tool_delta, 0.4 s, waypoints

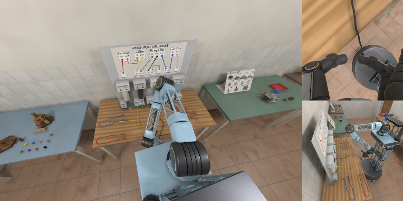R 41 1058 361, 24 89 38, 81 3 -58, 25, tips 0 -25 158, 30 125 157, 0 23 160, -30 125 157. Base. Head -16 50. Camera 1893, 0 77 64, 100 0 0

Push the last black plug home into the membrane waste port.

R452516506535504492499t500500500i500500500m500500500r500500500 B500500500
